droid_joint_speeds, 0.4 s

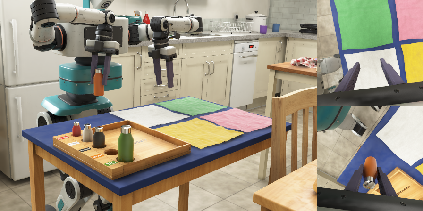R joints 114 27 -89 133 -71 98 -15, 286 -126 156, 13 -22 -97, 87 49 0, 40. L joints 103 34 -90 114 101 -102 -12, 383 153 134, 1 17 -98, 100 -2 0, 64. Torso joints 240. Base. Camera 1566 -1006 480, -70 67 -26, 68 73 3

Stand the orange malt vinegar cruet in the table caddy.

[-0.01, 0.15, -0.02, -0.04, -0.11, 0.04, -0.39, 0.73, 0.00, 0.00, 0.00, 0.00, 0.00, 0.00, 0.00, 0.50, 0.001, 0.000, 0.000, 0.000]
